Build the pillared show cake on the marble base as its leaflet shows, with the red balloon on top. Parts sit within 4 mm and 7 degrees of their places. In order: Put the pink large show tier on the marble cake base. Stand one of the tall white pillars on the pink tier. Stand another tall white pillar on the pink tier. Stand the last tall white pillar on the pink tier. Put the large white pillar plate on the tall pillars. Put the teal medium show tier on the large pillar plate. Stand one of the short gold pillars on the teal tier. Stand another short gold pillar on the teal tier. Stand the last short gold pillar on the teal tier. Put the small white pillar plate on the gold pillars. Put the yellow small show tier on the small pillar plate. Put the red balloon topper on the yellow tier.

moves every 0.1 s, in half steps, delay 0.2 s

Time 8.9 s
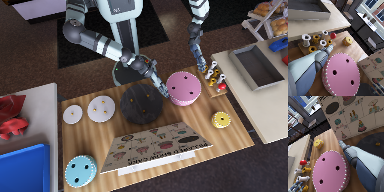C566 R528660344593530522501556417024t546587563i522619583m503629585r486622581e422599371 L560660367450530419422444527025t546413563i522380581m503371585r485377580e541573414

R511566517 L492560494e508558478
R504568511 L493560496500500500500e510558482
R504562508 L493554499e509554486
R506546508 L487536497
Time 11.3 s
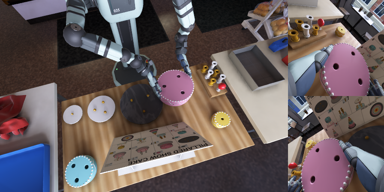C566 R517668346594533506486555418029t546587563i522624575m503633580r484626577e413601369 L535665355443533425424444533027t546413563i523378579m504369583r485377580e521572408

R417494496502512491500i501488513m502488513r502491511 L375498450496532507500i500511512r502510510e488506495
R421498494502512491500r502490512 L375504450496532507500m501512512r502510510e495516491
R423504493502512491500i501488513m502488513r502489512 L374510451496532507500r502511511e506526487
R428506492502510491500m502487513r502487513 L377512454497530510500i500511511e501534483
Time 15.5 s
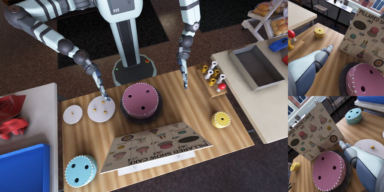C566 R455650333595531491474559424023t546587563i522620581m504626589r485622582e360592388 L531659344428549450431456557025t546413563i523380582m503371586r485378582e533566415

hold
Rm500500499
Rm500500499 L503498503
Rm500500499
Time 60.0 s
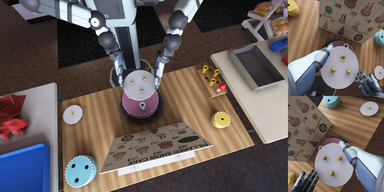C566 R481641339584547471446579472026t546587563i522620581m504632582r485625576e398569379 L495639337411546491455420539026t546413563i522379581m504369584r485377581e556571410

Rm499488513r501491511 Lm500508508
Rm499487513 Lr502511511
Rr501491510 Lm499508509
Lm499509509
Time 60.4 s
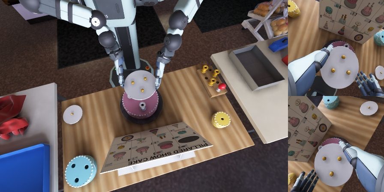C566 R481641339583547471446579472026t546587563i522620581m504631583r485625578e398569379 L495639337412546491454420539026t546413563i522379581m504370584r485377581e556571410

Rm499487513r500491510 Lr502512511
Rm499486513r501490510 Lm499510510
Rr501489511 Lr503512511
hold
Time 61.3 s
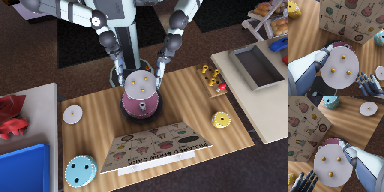C566 R481641338583547470445579472025t546587563i522620581m504629586r485623581e399570379 L496639336412546491454420539026t546413563i522379581m504370585r485378581e556571409

R509508461498502493500 L475510461499508510500
R512514479 L478514479m499510511
R517518496r501488511 L478518498
R516520503 L481520507
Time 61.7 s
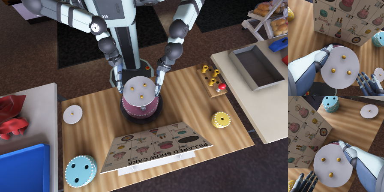C566 R479643330581548467443578474024t546587563i522620581m504628587r485622582e400571378 L494641327411546494456420542025t546413563i522379581m504371585r485378582e552572403

R516518503m499489510 L481518507m499513512r503513511
R516512503 L479512506
R516506503m498489510 L479506506
Lm499509509r503512510
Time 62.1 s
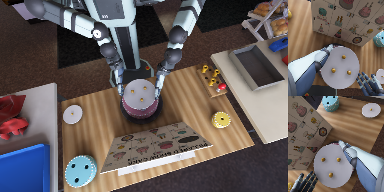C566 R479648329581548466443578474024t546587563i522620581m504628587r485621582e401574377 L494646327411546494456420542025t546413563i522379581m504371586r485379582e551574401

Rm498490510 L479496506m499509508r503512511
Rm498490509r501488512
hold
Rr501488512 L482496506r503511510
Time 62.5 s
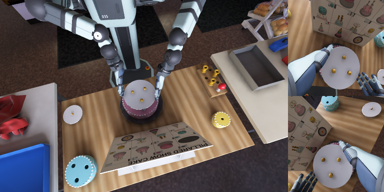C566 R479649329581548466443577474024t546587563i522620581m504628587r485621582e401575377 L494648326411546494456420542025t546413563i522379581m504372586r485380583e551575400

R504496501500500494500m499490509r501489511 L493496502499502504500r503510509
R492498501500500500500m499491509 L507498498500500500500
R476496503m499492508r501489510 L522496495r502509508
R465490507r501490508 L531490497m499506505
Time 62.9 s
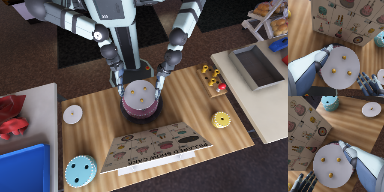C566 R479649329580549466442577474023t546587563i522620581m503625589r485620585e402574377 L495648326412546494455421542024t546413563i522379581m504374589r486382585e551574400

R462470508m499500500r501494504 L531468497m500499500r501504504
R469454506m501505495r500503497 L524452499m500494494r499494495
R479458506m501507494r499509492 L516458503m501492492r498490491
R488472505m501507493r499509492 L509472502m501494494r498491491
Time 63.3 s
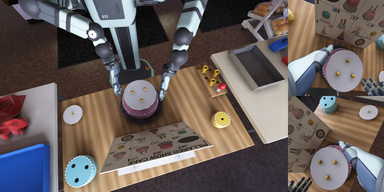C566 R473645330581549466442577474020t546587563i522620581m502620594r486609594e394571378 L502644325411546494456420542021t546413563i522379581m503379593r488389592e553573403

R495486503m500505495r499508492 L504488501
Rm500500499r500505495 L500496500m500498499
hold
Rm500501498
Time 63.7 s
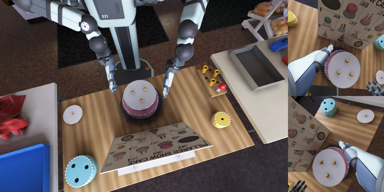C566 R471640330581548466442577474024t546587563i522620581m503627588r485619585e392569380 L504639325411546494456420542025t547413563i522379581m504372586r486379583e553572404

Lm500500499
Lm500499498
R496500502 L496498502m500500499
R493500502 L493498502
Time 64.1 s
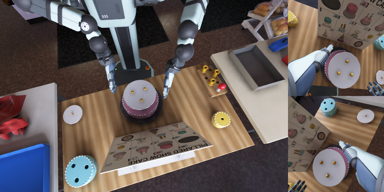C566 R471640330581548466442577474024t546587563i522620581m503628586r485622582e392569380 L504639325411546494456420542025t546413563i522379581m504371586r486379582e553572404

Lm500501501
hold
hold
hold
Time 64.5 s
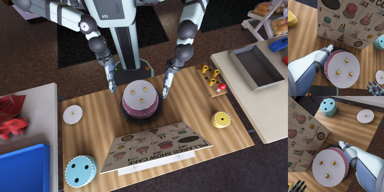C566 R470640330581549466442577474024t546587563i522620581m503628586r485622582e392569380 L503639325411546494456420542025t546413563i522379581m504371585r486379582e553572404

B502499500
B510494500
B520488500
B531482500
L492502494 B539478500
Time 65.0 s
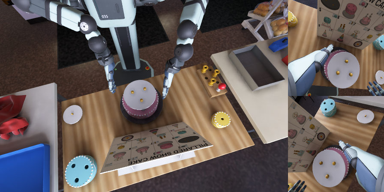C566 R469640329581549466442577473024t546587563i522620581m503628586r485622582e390569376 L502638323411545494457420542025t546413563i522379581m504372586r486379582e550572400

B546474500
B550471500
B551471499
B550471499
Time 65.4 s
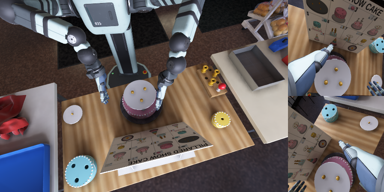C566 R459641310581549466442578474024t546587563i522620581m503628586r485622582e379569357 L492639305411546494456420542025t546413563i522379581m504372586r486379582e540572382

B546473500
B540476500
B533481500
B523487500
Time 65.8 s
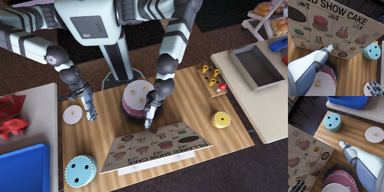C566 R447641290581548466443578474024t546587563i522620581m503628586r485622582e368569338 L480639284411546494456420542025t546413563i522379581m504372586r486379582e529572362

B512494500
hold
hold
hold
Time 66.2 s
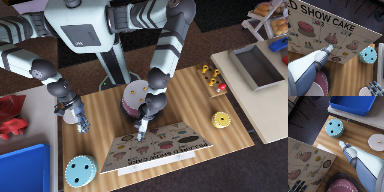C566 R442641281581548466443578474024t546587563i522620581m503628586r485622582e365569332 L475639276411546495456420542025t546413563i522379581m504372586r486379582e526572356

hold
hold
hold
hold
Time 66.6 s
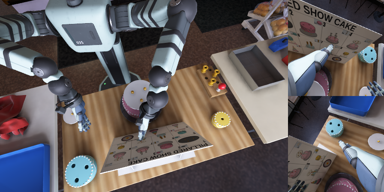C566 R443640282581549466442577474024t546587563i522620581m503628586r485622582e365569332 L476639277411545494457420542025t546413563i522379581m504372586r486379582e526572356

hold
R477510484496496499500 L469502506496498499500
R454522461490492499500 L437508507492496501500
R430534441484488497500 L405512507489492501500
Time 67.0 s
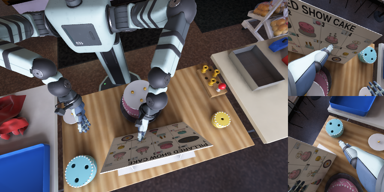C566 R443640282581548466443577473024t546587563i522620581m503628586r485622582e364570331 L476639277411546494456421542025t546413563i522379581m504372586r486379582e525572356

R420538433481486497500 L391514508487490500500
R414542428481484497500 L382516510484490500500
R416540429481484497500 L383518509483490501500
R416542429480484496500 L388520497485490503500
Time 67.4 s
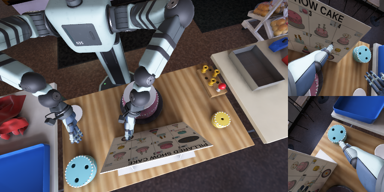C566 R431647271584544468446575462024t546587563i522620581m503629586r485622582e354575330 L459641278411545487455423546025t546413563i522379581m504372586r486379582e522571352

R416542429478484498500 L390524481486490501500
R417542428478486498500 L403532457486490501500
R419540429481486497500 L418538436484490500500
R431534442484488497500 L440542419483490501500
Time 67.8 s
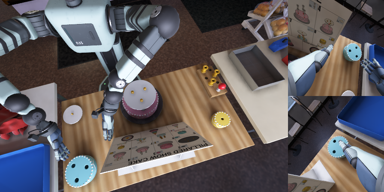C566 R414655256588538473453570446024t546587563i522620581m503629586r485622582e342585329 L436646276412542476452428550025t546413563i522379581m504372586r486379582e509572341

R449524458487490500500 L459540408485490503500
R474512478 L474542403485490503500
R494502495497498500500 L482538406484490500500
R502498501498500499500 L488530424487492500500
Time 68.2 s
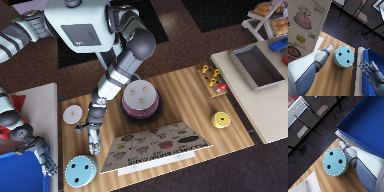C566 R399663242591534477460563433024t546587563i522620581m503629586r485622582e338597328 L420656257414537465449433555025t546413563i522379581m504372586r486379582e489584328

R500496503 L493518450492494501500
L499508476
hold
hold
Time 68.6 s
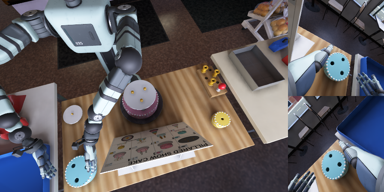C566 R398663242591533477460563433024t546587563i522620581m503629586r485622582e338597328 L417662243416533458447437557025t546413563i522379581m504372586r486379582e481593324

hold
hold
hold
R503500503 L504498501
R506500502 L506498500
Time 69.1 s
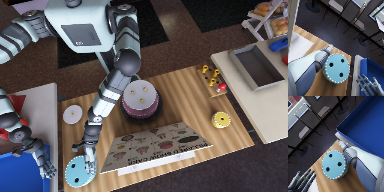C566 R398663242591533477460563433024t546587563i522620581m503629586r485622582e338597328 L417662243416533458447437557025t546413563i522379581m504372586r486379582e481593324

R504498501
L503500503
hold
hold
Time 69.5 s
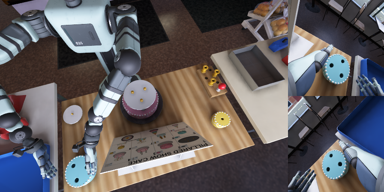C566 R399663242591533477460563433024t546587563i522620581m503629586r485622582e339597328 L418662242416533458447437557025t546413563i522379581m504372586r486379582e482593324

R508518506 L495518506
R514540509 L488538508
R515558507 L488556508
R510560503499502502500 L493560505498498499500
R509562505 L495560503
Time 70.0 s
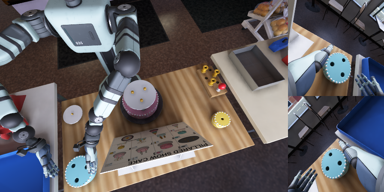C566 R401669243591533477460563433024t546587563i522620581m503629586r485622582e340602327 L416667243416533458447437557025t546413563i522379581m504372586r486379582e480598323

R509552505 L493550502
R516532506 L486532501
R525512505 L477512502
R529500506 L473500501
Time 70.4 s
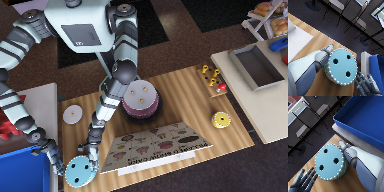C566 R402680243591534476459562433024t546587563i522620581m503629586r485622582e343608326 L415678243416533457446438557025t546413563i522379581m504372586r486379582e477605323

R526498506 L476498501
R522496505i500501500 L480498502
Ri501500501m500499502 Lm500501502
Ri500498503 Li500503504
